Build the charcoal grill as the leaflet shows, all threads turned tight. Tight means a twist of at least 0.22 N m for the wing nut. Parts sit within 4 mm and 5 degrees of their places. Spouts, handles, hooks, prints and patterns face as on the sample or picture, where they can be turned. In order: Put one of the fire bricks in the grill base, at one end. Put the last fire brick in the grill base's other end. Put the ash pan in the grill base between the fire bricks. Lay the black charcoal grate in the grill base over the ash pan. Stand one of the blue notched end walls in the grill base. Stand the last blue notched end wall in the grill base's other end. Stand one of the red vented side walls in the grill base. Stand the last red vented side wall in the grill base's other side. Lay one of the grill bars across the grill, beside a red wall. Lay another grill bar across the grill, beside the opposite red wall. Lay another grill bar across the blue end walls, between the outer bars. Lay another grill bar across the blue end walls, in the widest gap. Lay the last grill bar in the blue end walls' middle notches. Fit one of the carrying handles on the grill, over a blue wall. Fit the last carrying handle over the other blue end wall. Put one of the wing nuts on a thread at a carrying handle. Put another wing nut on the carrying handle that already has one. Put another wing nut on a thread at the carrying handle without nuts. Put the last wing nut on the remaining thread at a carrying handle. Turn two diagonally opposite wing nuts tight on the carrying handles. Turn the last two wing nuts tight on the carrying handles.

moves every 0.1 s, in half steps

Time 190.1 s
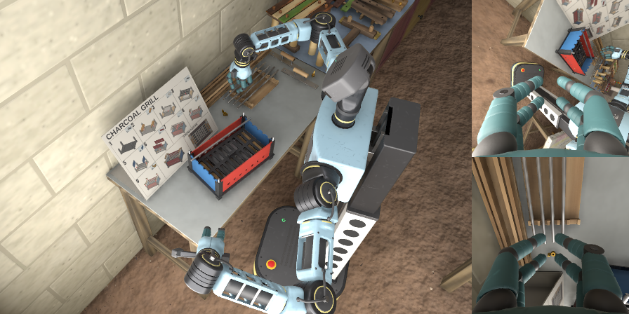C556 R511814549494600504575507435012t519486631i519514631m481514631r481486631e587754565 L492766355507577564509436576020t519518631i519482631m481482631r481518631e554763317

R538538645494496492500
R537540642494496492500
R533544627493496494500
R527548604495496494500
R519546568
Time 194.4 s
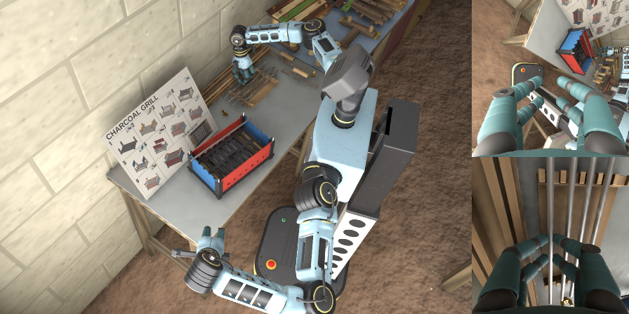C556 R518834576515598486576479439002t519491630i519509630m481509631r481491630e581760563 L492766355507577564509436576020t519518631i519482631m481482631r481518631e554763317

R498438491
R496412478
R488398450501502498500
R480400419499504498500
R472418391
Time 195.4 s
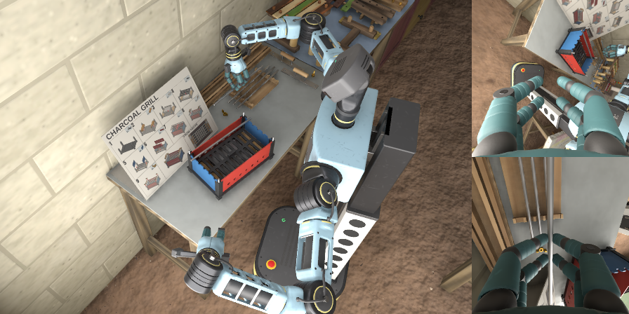C556 R510809541516598485573478435002t519491630i519509630m481509631r481491630e578753563 L492766355507577564509436576020t519518631i519482631m481482631r481518631e554763317

R483466347496506499500
R487466346496506499500
R494468346496506499500
R498470345
R503470344497504497500e437484467
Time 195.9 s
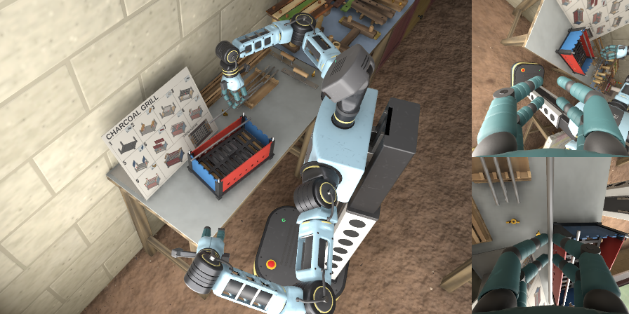C556 R508803512516597483570477433002t519491630i519509630m481509631r481491630e567751559 L492766355507577564509436576020t519518631i519482631m481482631r481518631e554763317

R506470345497504497500e431482459
R513470345496506499500e432480455
R517472346496506499500
R521472346496506499500
R523474346
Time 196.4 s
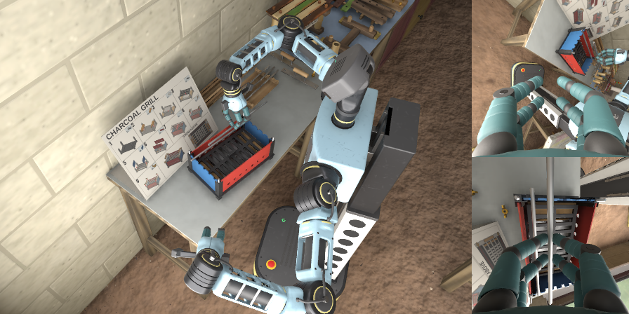C556 R510798482516597482568476431002t519491630i519509630m481509631r481491630e554747550 L492766355507577564509436576020t519518631i519482631m481482631r481518631e554763317

R522486348496504499500
R520506356496504499500
R518536384
R514560419
R510564453
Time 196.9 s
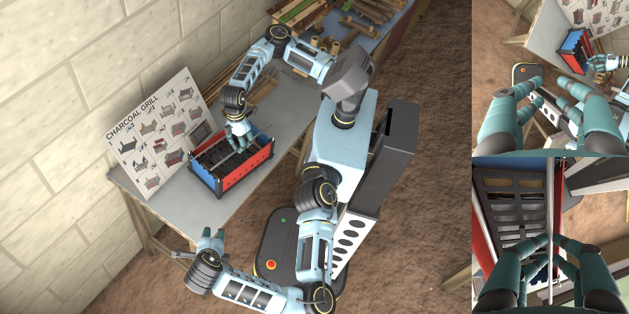C556 R513802459517597481566475430002t519491630i519509630m481509631r481491630e542747537 L492766355507577564509436576020t519518631i519482631m481482631r481518631e554763317

R507554477498502499500
R505534491
hold
hold
hold
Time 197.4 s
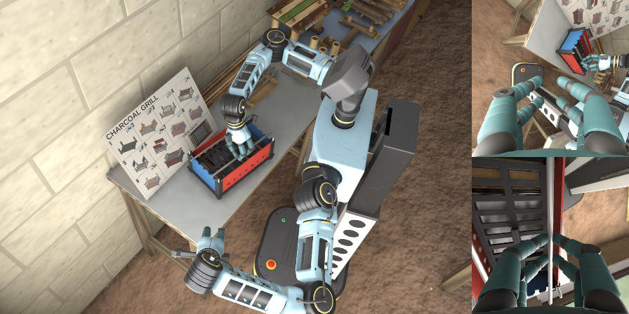C556 R513808457517597480566474429002t519491630i519509630m481509631r481491630e541750535 L492766355507577564509436576020t519518631i519482631m481482631r481518631e554763317

hold
hold
hold
R503500503
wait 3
R502506501
R502512501499498502500
R502520501
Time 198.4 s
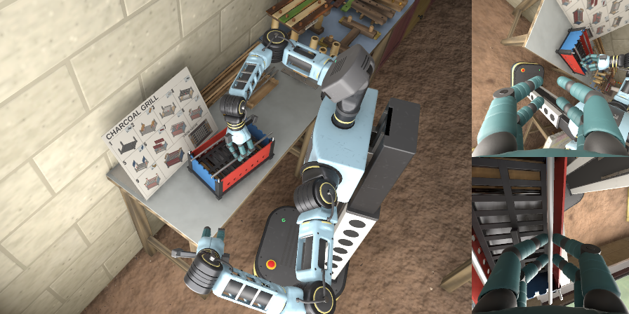C556 R513809457517597480566474430002t519491630i519509630m481509631r481491630e541751535 L492766355507577564509436576020t519518631i519482631m481482631r481518631e554763317

R502524501
R501524502
R502520501
R502514501
hold
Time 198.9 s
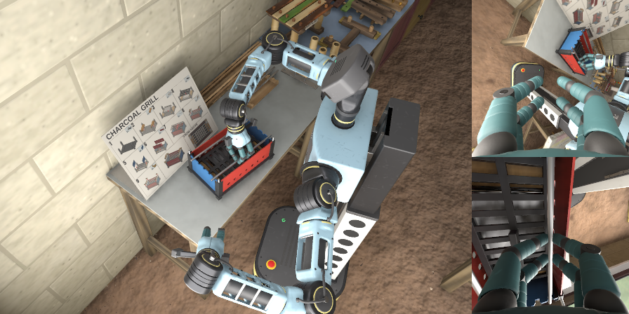C556 R513813457517597480567474430002t519491630i519509630m481509631r481491630e541753535 L492766355507577564509436576020t519518631i519482631m481482631r481518631e554763317

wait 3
Rt500508497i500486494m500485493r500515493
Rt500503499i500495498m500495498r500505498
Rt500499500i500501500m500501500r500499500
Rt500497500i500503500m500503500r500497500
hold
hold
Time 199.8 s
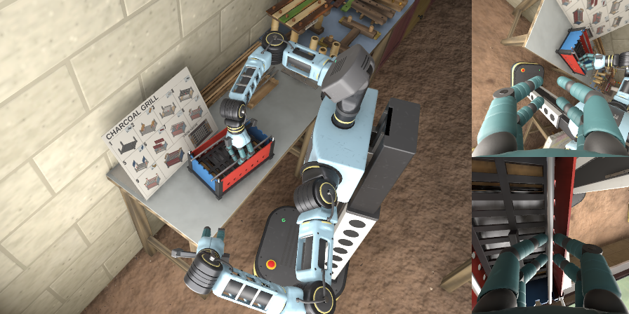C556 R513813457516597480567474430008t519488630i519512631m481511631r481488631e541753535 L492766355507577564509436576020t519518631i519482631m481482631r481518631e554763317

R503496503m500502500
R503486503t500499500i500501500m500502500r500499500
R501470502i500502500m500502500
R501440502t500498500r500499500
R502414509m500501500r500499500
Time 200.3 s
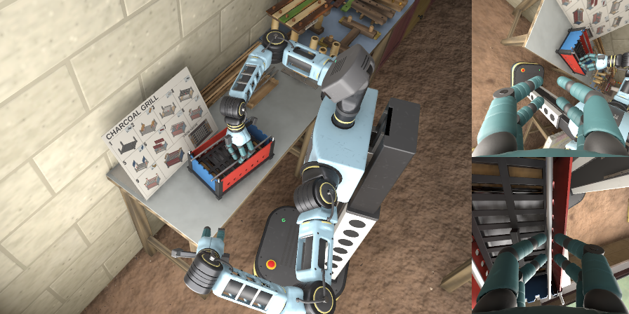C556 R513810458516597480567474430011t519487630i519514631m481514631r481486631e541751536 L492766355507577564509436576020t519518631i519482631m481482631r481518631e554763317

R500398534
R498404564499498498500
R496436599497496495500
R494474625
R491504641497496495500
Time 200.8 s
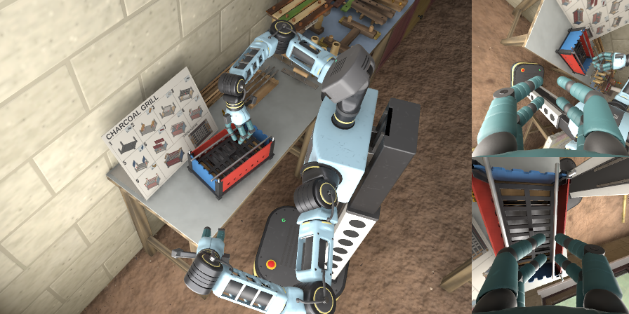C556 R512795470518596479567473431012t519485630i519514631m481514631r481486631e547746543 L492766355507577564509436576020t519518631i519482631m481482631r481518631e554763317

R492524648497496495500
R493532650497494495500e568518558
R495536651498494493500e566518551
R499538652498494493500e564516544
R502540653497496495500
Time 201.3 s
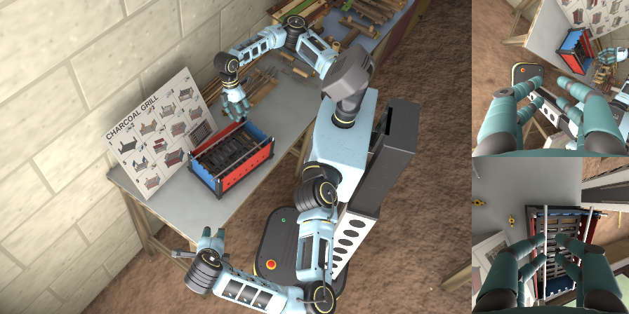C556 R510800498522595477568469434012t519485630i519514631m481514631r481486631e560750555 L492766355507577564509436576020t519518631i519482631m481482631r481518631e554763317

R507542652497496495500
R511542652497496495500
R518542651497494495500
R522544651497494495500
R529546648498494493500
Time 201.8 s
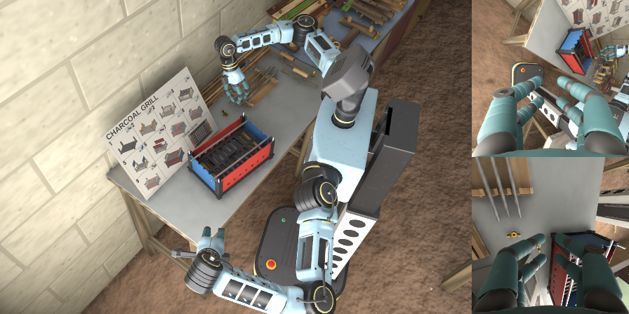C556 R511807526525593475569464437012t519485630i519514631m481514631r481486631e571753560 L492766355507577564509436576020t519518631i519482631m481482631r481518631e554763317

R533546648498494493500
R538546647496494493500
R540546646495494494500
R545548645495494494500
R546550639497494495500
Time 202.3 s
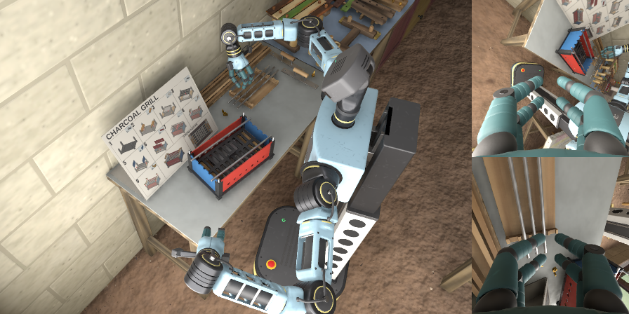C556 R517816554530591473570459441012t519485630i519514631m481514631r481486631e576757562 L492766355507577564509436576020t519518631i519482631m481482631r481518631e554763317

R543554621497496495500
R537556601499496496500
R526554566
R516546538
hold
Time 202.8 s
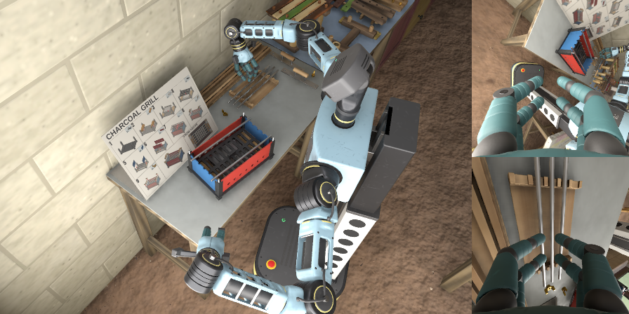C556 R523825572533590471570456443012t519485630i519514631m481514631r481486631e575760562 L492766355507577564509436576020t519518631i519482631m481482631r481518631e554763317

R505516506
hold
hold
hold
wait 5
R501508498
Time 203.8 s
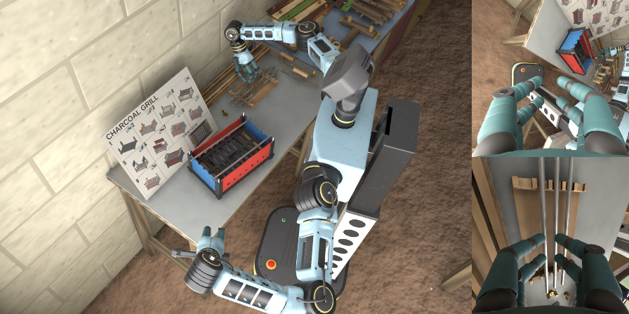C556 R523828572533590472570457443012t519485630i519514631m481514631r481486631e575761561 L492766355507577564509436576020t519518631i519482631m481482631r481518631e554763317

R501516498
R501528496e488506497
R501536498e487504494
R501534498e489508495
R502528499
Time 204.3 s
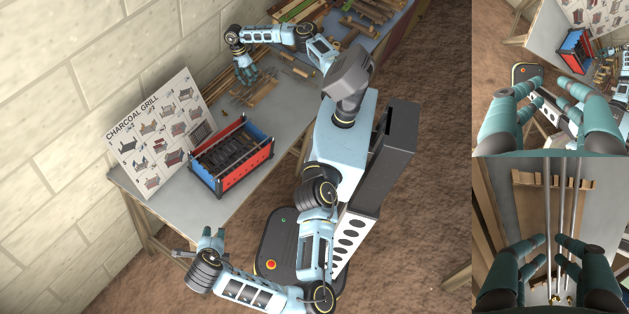C556 R523833572534590472570456443012t519485630i519514631m481514631r481486631e573762561 L492766355507577564509436576020t519518631i519482631m481482631r481518631e554763317

R502518501
hold
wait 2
R502500499
hold
hold
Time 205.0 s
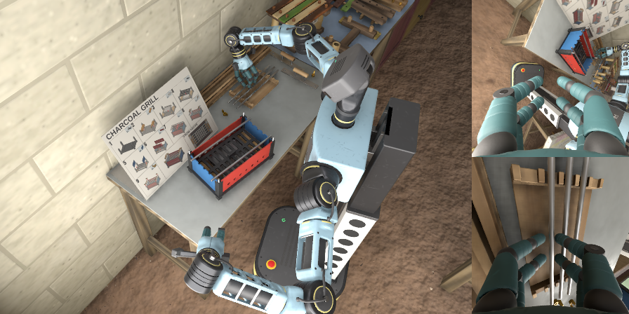C556 R523835572533590472570457443012t519485630i519514631m481514631r481486631e573763560 L492766355507577564509436576020t519518631i519482631m481482631r481518631e554763317

Rt500503500i500496500m500495500r500504500
hold
Rt500503500r500504500
Rt500503500i500496500m500500499r500504500
Rt500503501i500501500m500501500r500499500
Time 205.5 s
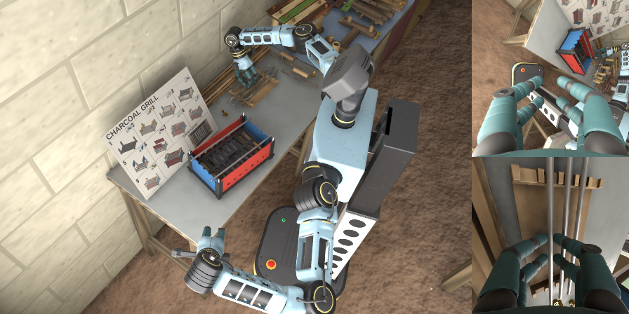C556 R523835572533590472570457443006t519489631i519511631m481512631r481489631e573763560 L492766355507577564509436576020t519518631i519482631m481482631r481518631e554763317

Rt500504501r500499500
Rt500503498i500493497m500491497r500508497
Rt500507496i500483493m500483493r500516493
R502496501t500511493i500477489m500478489r500521489
R502486501i500480490m500480490r500520490
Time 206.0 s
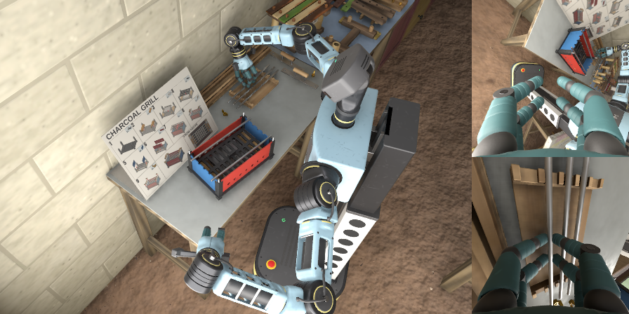C556 R523835572533590472570457443002t519490630i519509630m481509630r481491631e573763560 L492766355507577564509436576020t519518631i519482631m481482631r481518631e554763317

R502472499i500482491m500481490
R500444494
R496418484502500501500
R487400459503502503500
R476398432505502504500
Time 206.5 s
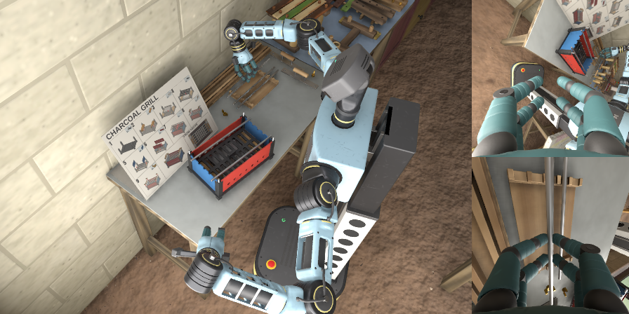C556 R522823569532591473570458442002t519491630i519509630m481509630r481491631e576759562 L492766356507577564509436576020t519518631i519482631m481482631r481518631e554763317

R466414404507504506500
R460432384508504507500
R459450371508506509500
R459458363508506509500
R464462360507506511500e475484493
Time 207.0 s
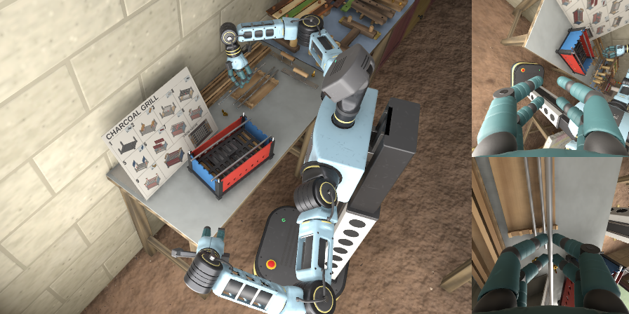C556 R514811547527594478570465438002t519491630i519509630m481509630r481491631e576755562 L492766355507577564509436576020t519518631i519482631m481482631r481518631e554763317

R467464359507506511500e467480486
R472464356507506511500
R476466355507506511500
R481466354507506511500
R485466354507506511500
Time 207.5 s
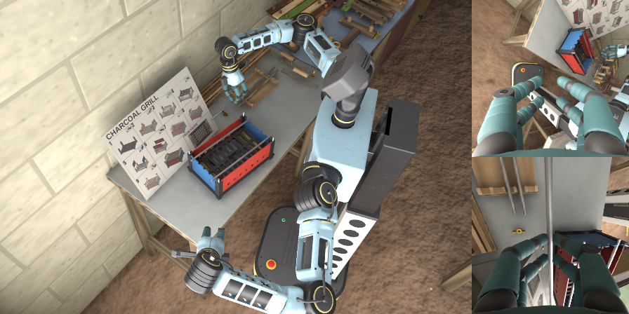C556 R508804519520597483570474434002t519491630i519509630m481509630r481491631e569751559 L492766355507577564509436576020t519518631i519482631m481482631r481518631e554763317

R490468353507504511500
R494470352506504508500
R500470352506504508500
R505470351505506510500
R508470352505506510500e428472439
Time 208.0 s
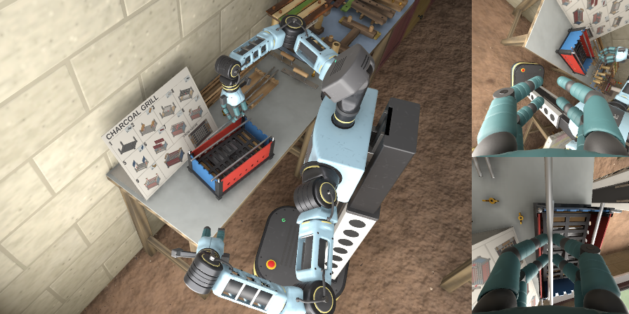C556 R507799491513598488569483430002t519491630i519509630m481509630r481491631e557748552 L492766355507577564509436576020t519518631i519482631m481482631r481518631e554763317

R508474352505506510500e427470430
R509490357506504508500
R509510365504504507500
R509538394502504507500
R507560427
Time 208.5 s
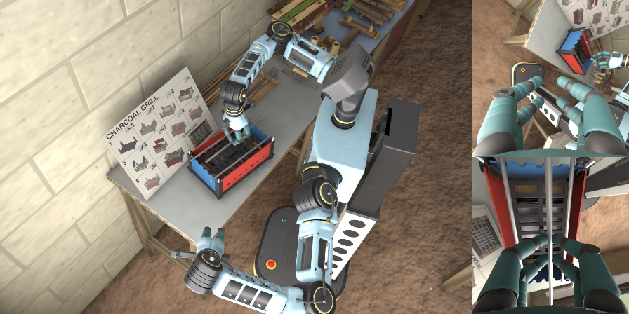C556 R508799466508599492568489428002t519491630i519509630m481509630r481491630e544744538 L492766355507577564509436576020t519518631i519482631m481482631r481518631e554763317

R506562460
R505552483499500502500
hold
R502516499
R502506499
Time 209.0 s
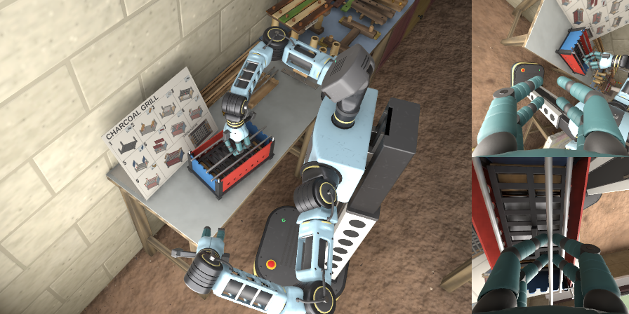C556 R509807463507599492568490427002t519491630i519509630m481509630r481491630e541748535 L492766355507577564509436576020t519518631i519482631m481482631r481518631e554763317

hold
hold
hold
R502504501499502502500
R501510502498502501500
R501516502
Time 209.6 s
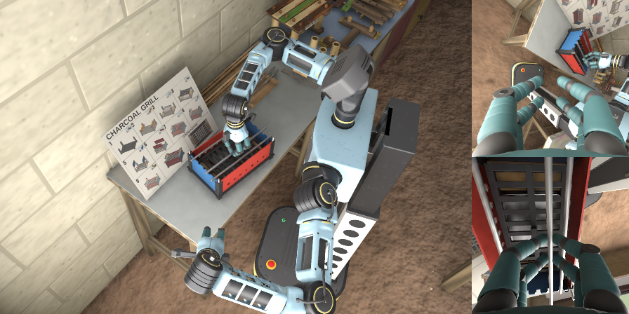C556 R509809462506599492568490427002t519491630i519509630m481509630r481491630e541748535 L492766355507577564509436576020t519518631i519482631m481482631r481518631e554763317

R503518503498502501500
R504518501
R502520501
R502518501
R502516501
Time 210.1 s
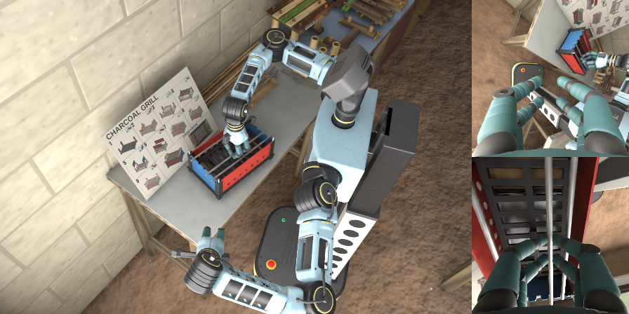C556 R509813462506599491567489427002t519491630i519509630m481509630r481491630e541750535 L492766355507577564509436576020t519518631i519482631m481482631r481518631e554763317

hold
hold
hold
hold
R503500503t500508496i500487494m500486493r500516492
Rt500503499i500495498m500495498r500505498
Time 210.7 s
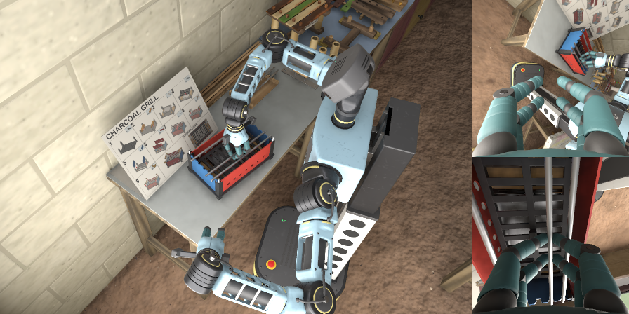C556 R509814463506599491567489427002t519490630i519509630m481509631r481491631e541751535 L492766355507577564509436576020t519518631i519482631m481482631r481518631e554763317

Rt500499500i500501500m500501500r500499500
Rt500497500i500503500m500503500r500497500
R502498501t500498500i500502500m500502500
hold
Rm500501500r500498500
